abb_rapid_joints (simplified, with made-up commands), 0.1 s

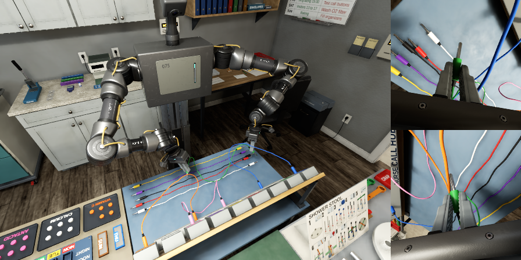R joints 65 25 -109 124 -49 -51 37, 359 -63 157, 27 35 -90, -68 -60 -44, 11. L joints 78 61 -119 127 -47 -35 6, 367 339 171, 21 -9 -97, 65 -73 21, 12. Torso joints 931. Base. Camera 953 -230 944, -72 27 -64, 36 93 -1
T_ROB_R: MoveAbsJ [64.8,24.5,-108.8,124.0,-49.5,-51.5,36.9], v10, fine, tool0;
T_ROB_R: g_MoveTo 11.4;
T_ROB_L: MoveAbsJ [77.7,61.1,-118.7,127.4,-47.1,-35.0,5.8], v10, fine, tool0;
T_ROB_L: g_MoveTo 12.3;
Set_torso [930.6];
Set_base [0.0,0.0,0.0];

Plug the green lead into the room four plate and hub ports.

T_ROB_R: MoveAbsJ [61.0,20.4,-107.5,119.7,-38.2,-54.0,21.9], v400, fine, tool0;
T_ROB_R: g_MoveTo 0.0;
T_ROB_L: MoveAbsJ [80.6,64.5,-116.0,126.0,-45.0,-27.3,-4.1], v200, fine, tool0;
T_ROB_L: g_MoveTo 0.0;
Set_base [0.1,0.0,0.0];
